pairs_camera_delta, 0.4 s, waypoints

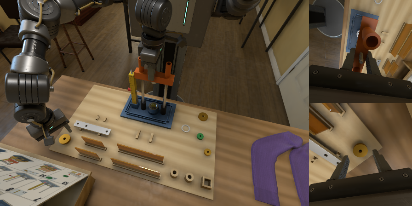R -372 127 622, -9 56 83, -71 55 -44, 60. L -7 -105 569, -2 60 80, -27 76 -59, 28. Base. Camera 1442, 2 -61 -80

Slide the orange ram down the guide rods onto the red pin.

R: position x=+0 y=+0 z=+0 rotation rx=-0.1 ry=+0.0 rz=+0.0 | L: position x=-1 y=+17 z=+22 rotation rx=-0.1 ry=+0.0 rz=+0.0 grip=-11 | base forward=+0 left=+0 turn_left=+0.0
